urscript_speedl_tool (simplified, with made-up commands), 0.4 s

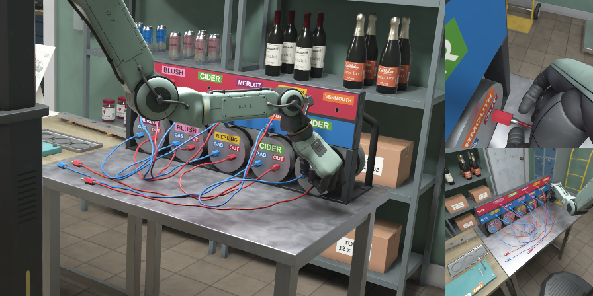R 287 505 1615, 2 85 53, 80 31 -52, 12, tips 23 35 129, 23 78 131, 8 53 89, -14 48 80. Base. Camera 558, 2 25 97, 100 -7 0

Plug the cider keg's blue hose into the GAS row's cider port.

speedl(in_tool([-0.010, -0.005, -0.063, 0.00, 0.00, 0.00]), a=5)
rq_move(228)
set_thumb([0.000, 0.000, 0.000])
set_index([0.000, 0.000, 0.000])
set_middle([0.000, 0.000, 0.000])
set_ring([0.000, 0.000, 0.000])
set_base([0.000, 0.000, 0.000])
